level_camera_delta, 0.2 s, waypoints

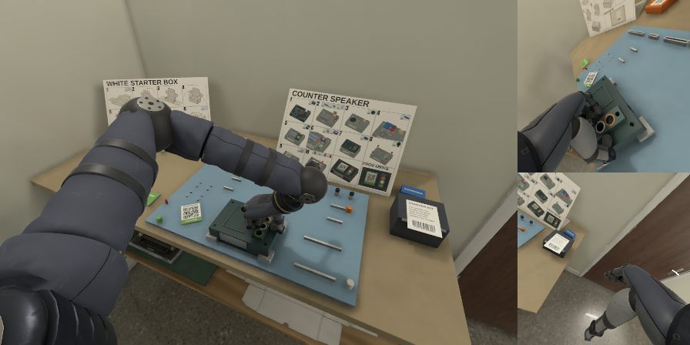R 500 247 125, 0 100 0, 54 0 84, 96, tips 15 -12 123, 21 106 124, 4 106 125, -13 107 122, -28 104 102. L 11 500 427, -1 100 0, 88 0 -47, 27, tips 16 -18 106, 16 -76 108, 6 -43 73, -10 -40 64, -21 -39 58. Base. Head 33 37. Camera 558, 0 60 80, 100 0 0

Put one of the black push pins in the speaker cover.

R500500500 L499479499500500500501t500501500i501500500m500500500r500500502l500500500 E499500
